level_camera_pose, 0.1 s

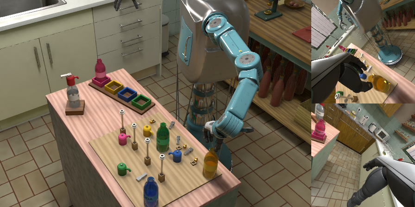R -165 973 2056, 0 100 0, -98 0 -20, 96, tips 15 -12 123, 21 106 124, 4 106 125. L 217 1036 1019, 0 100 0, 37 0 -93, 38, tips 15 -20 125, 24 -73 125, 6 -73 125. Base. Camera 2098, 0 63 77, 100 0 0
R459743764500600500402500480096t500500500i500500500m500500500 L554759505500600500537500407038t500500500i500500500m500500500 B500500500

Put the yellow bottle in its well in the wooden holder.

L554759505500600500536500407038
